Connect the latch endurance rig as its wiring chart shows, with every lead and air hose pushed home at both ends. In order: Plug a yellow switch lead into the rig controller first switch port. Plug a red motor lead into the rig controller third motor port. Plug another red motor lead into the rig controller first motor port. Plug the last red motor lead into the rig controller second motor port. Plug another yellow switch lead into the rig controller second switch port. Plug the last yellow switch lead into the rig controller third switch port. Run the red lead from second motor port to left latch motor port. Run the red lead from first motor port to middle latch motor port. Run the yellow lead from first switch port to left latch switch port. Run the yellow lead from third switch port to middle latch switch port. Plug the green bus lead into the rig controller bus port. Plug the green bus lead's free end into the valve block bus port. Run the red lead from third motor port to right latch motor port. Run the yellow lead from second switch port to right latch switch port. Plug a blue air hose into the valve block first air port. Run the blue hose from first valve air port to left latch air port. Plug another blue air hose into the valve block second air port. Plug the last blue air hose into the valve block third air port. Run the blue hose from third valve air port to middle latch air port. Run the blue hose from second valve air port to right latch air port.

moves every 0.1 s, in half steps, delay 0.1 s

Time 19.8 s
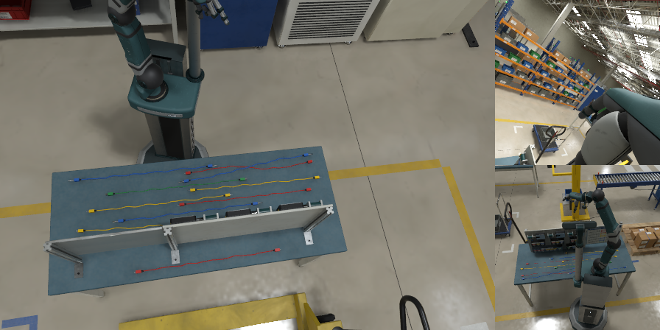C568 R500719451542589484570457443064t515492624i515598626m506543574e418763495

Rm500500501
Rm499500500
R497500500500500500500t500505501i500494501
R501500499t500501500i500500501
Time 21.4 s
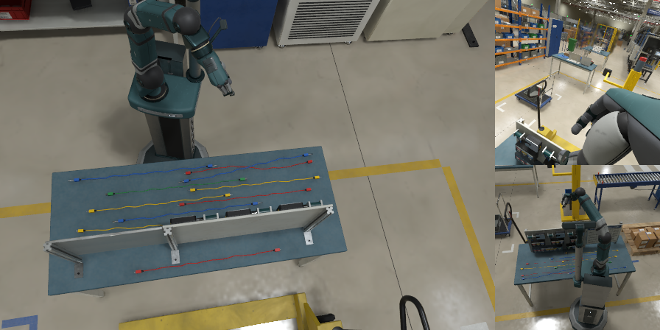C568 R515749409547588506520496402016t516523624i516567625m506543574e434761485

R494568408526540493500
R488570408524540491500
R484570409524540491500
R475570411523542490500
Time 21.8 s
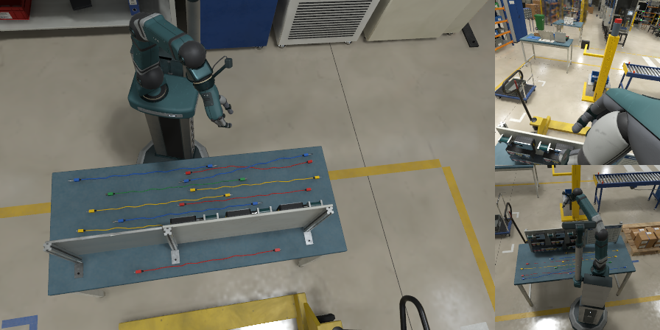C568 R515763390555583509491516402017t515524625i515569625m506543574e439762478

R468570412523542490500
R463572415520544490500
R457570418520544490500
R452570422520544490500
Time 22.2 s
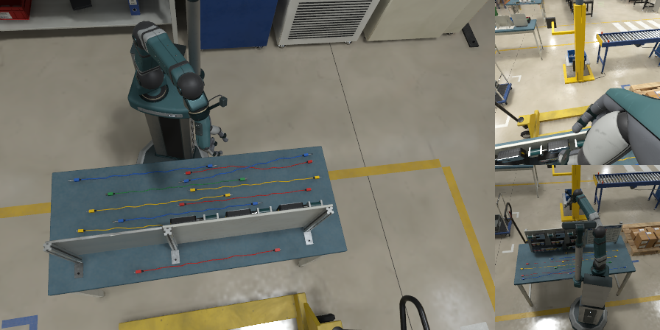C568 R510778373563577504464533413017t515524625i515569625m506543575e443763470

R449570424519544488500
R444570427517544489500
R441568430517544489500
R438568432517546489500
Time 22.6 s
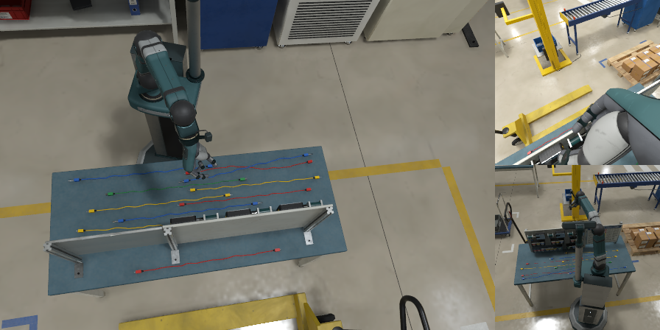C568 R500793357569572493442548434017t515524625i515569625m506543575e444765462

R438566432515544489500
R443558441513538491500
R454548453510532493500
R471528472504518496500
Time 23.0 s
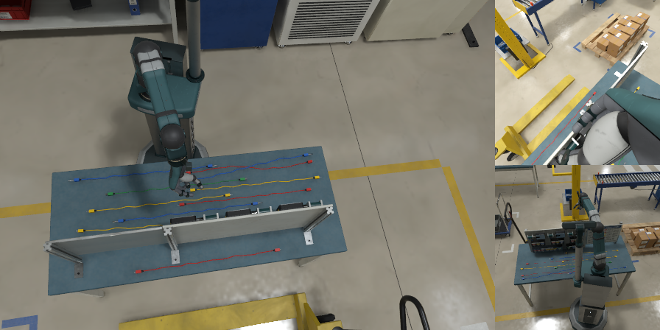C568 R489806343570569479430559460017t515524625i515569625m506543575e444769453

R488510490501506499500
hold
hold
hold
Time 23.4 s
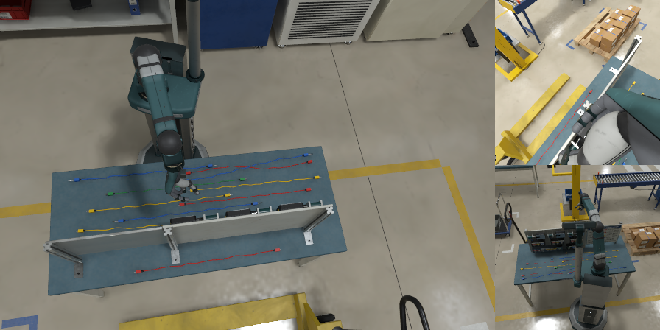C568 R486808341569568477429560464017t515524625i515569625m506543575e444770451

hold
R496522520
R493546539
R491558552
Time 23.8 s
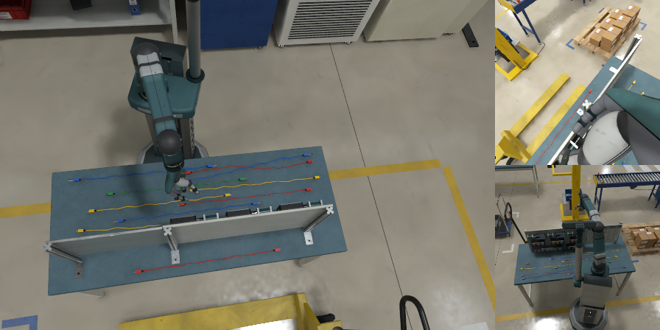C568 R486812343569568477429560464017t515524625i515569625m506543575e444769452

R489558551500498500500
R490560548
R491560546
R491560549500498500500
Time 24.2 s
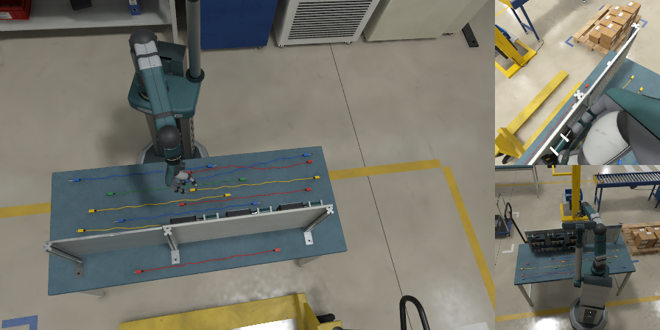C568 R484824354570568477429560463017t515524625i515569625m506543575e441765463

R491560549
R490558548
R490560548501498501500
R491560549
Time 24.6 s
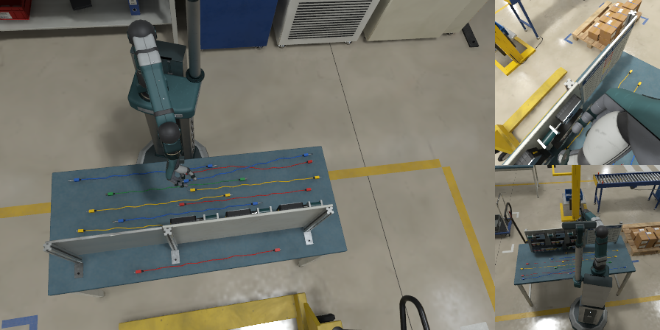C568 R483837364570568478430560462017t515524625i515569625m506543575e438763470

R491560549501498501500
R489556553501496501500
R485552563504490504500t500502500i500499500
R476534577509482513500t500506499i500495499m500500499
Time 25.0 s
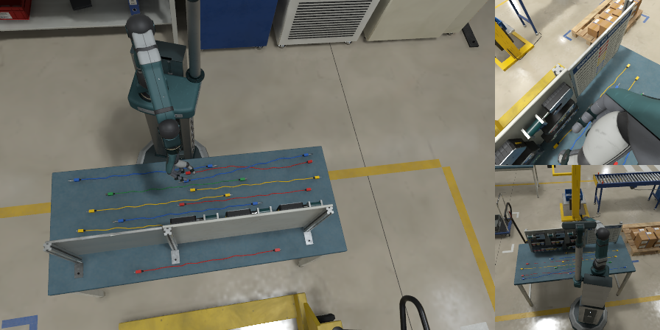C568 R481849375570568480430560461017t515524625i515569625m506543575e437762476

R466516591515472516500t500503500i500497500m500501500
R460506599518468519500t501508498i501493498m500500499
R456506600520466519500t500501500i500498500m500500501
R448514591523466519500t501506499i501494499m500500499
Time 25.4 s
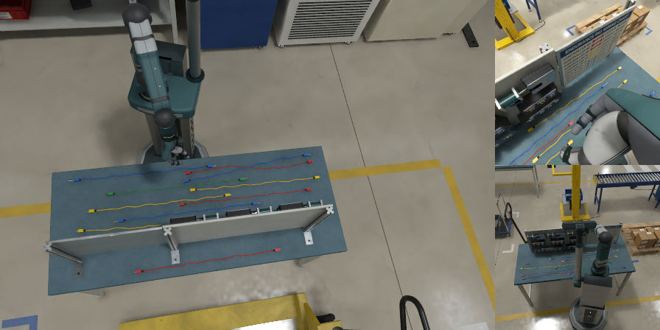C568 R473854395563577500432556453008t516530624i516564624m506543574e433761487

R436526578525468518500t499498501i499501501m500500501
R424542556525476515500t500505499i500496499m500500499
R415556537524482511500t499498501i499503501m500500501
R409564522521488508500t500498501
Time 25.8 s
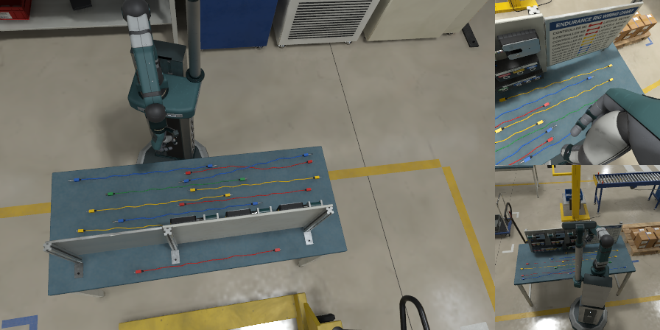C568 R459861412552582525435557449005t515533624i516561624m506543574e431762494

R406566510515492505500
R404568502t500498500
R404568499501496501500
R405568500497496500500
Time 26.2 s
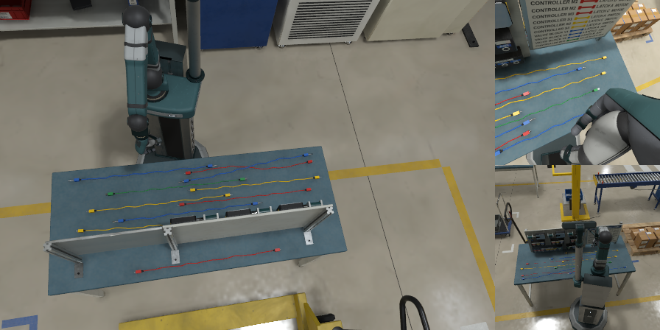C568 R440875414548581535436559451009t515530625i515565625m506543575e433761485

R405568503494496503500
R405568509491496502500
R405566514491494505500
R404568523491494505500
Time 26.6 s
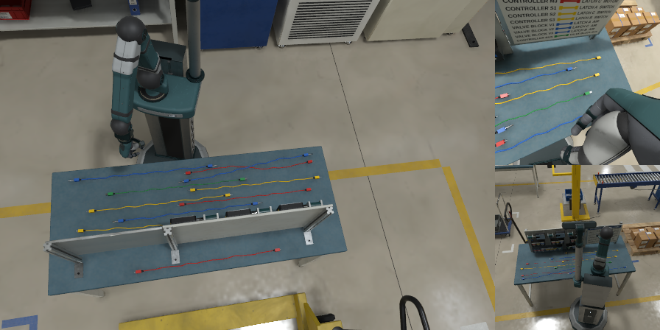C568 R421889415546582533437557447010t515529624i515565625m506543575e429762473

R405568527493496507500
R407566531493496507500
R407566531493494510500
R404566531494492511500
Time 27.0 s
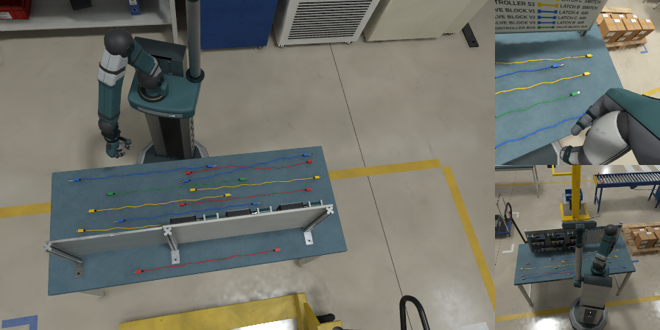C568 R402903421541586531436551442010t515529624i515565625m506543575e420766462

R404566531494492511500
R405566530492490515500
R404566529489488521500
R404564526483488532500
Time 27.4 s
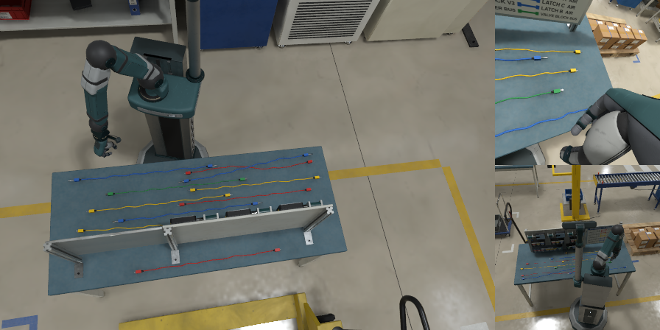C568 R383917427531590530436543436010t515529624i515565625m506543575e404773454

R409560522480488540500
R417554519477488546500
R423548514478490550500
R427548513479490552500
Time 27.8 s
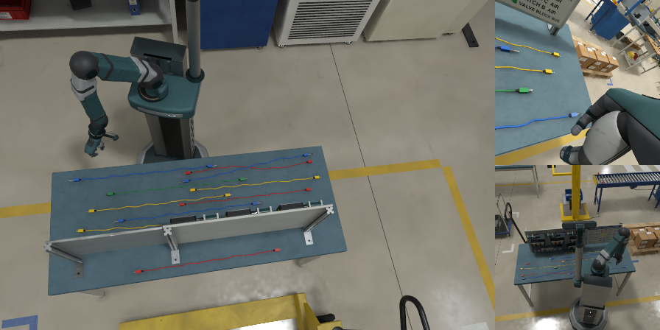C568 R365930430502598518434514426010t515529624i515565625m506543575e388784450

R426554514485490552500
R423562519495488551500
R420570522505488547500
R423578517514484542500
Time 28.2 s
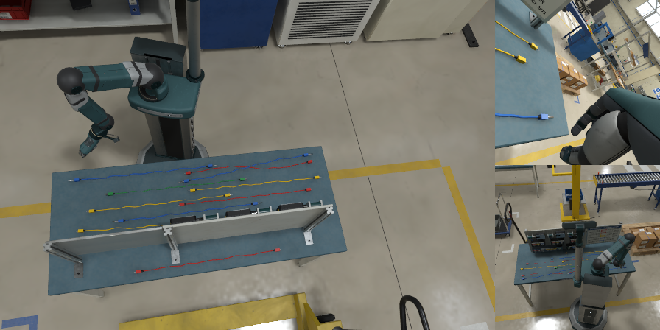C568 R348941432467594510440487421010t515529624i515565625m506543575e371804446

R430580504523478536500
R447570475527470532500
R466560445526464528500
R481550420524460526500
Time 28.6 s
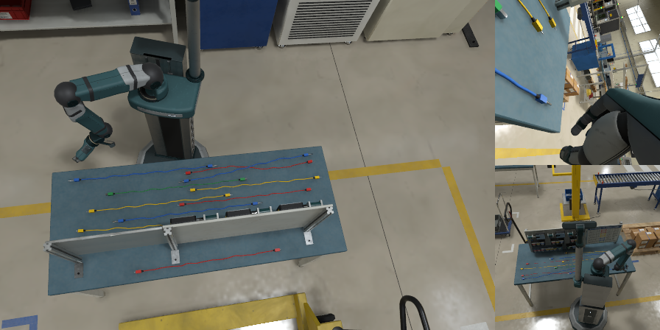C568 R334956430442580515460488409010t515529624i515565625m506543575e362825444

R491542408522460526500
R497534411519464523500
R499528422515470519500
R502516452508482512500
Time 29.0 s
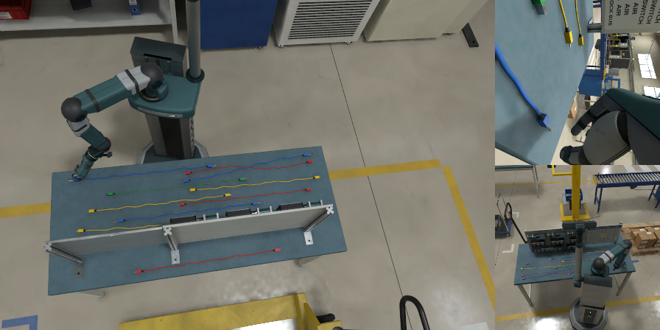C568 R331964413426567508487498401010t515529624i515565625m506543575e366837435

R504506480
hold
hold
hold
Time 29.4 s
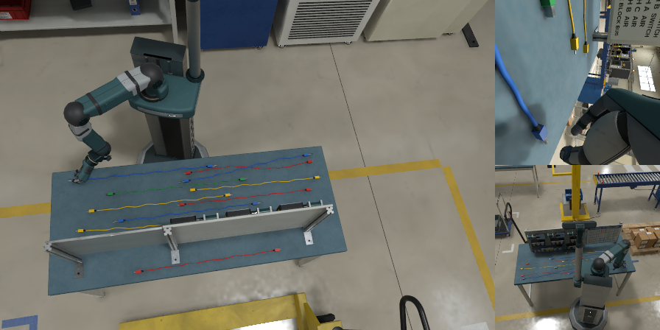C568 R331965409423564506492500400010t515529624i515565625m506543575e368840432

hold
R500520500504498499500
R501540501507498499500
R501548501507498499500
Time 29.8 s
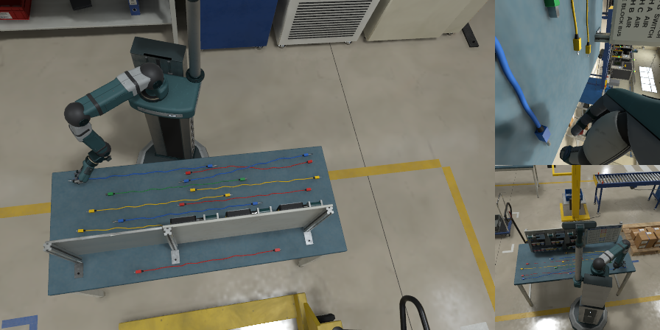C568 R331968408424564506493502400010t515529624i515565625m506543575e368841431

R500544500504498499500
R500534500
R501526501
R503514500
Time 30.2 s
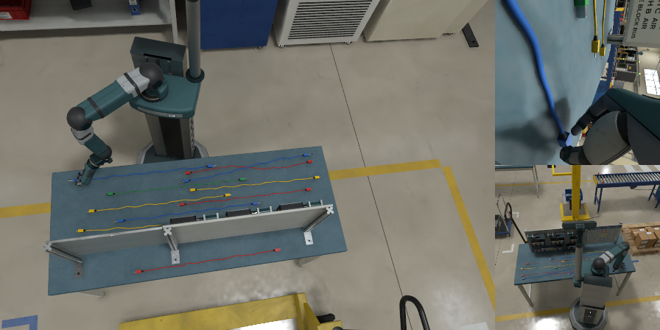C568 R331976409424564507494504400010t515529624i515565625m506543575e368849431

hold
R500500500
Rt500505500i500495500
hold
Rt500505500i500494500
